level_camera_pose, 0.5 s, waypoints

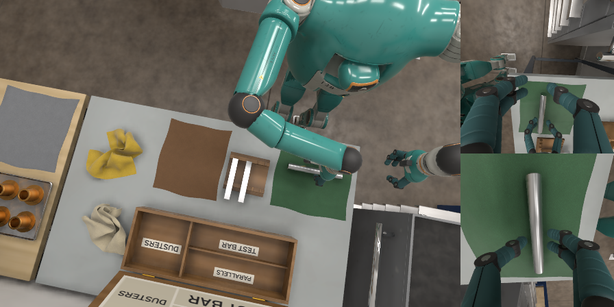R 311 901 95, 0 100 0, 20 0 98, 31, tips 0 -25 146, 12 24 147, -12 23 147. L 514 807 82, 0 100 0, -19 0 -98, 30, tips 0 24 146, 12 -23 147, -12 -23 147. Base. Camera 1804, 0 99 17, 100 0 0
R578725274500600500520500598031t500500500i500500500m500500500 L628702271500600500481500402030t500500500i500500500m500500500 B500500500

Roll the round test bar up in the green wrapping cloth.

R567726289500600500520500598031i500499500 L605724282500600500480500402030
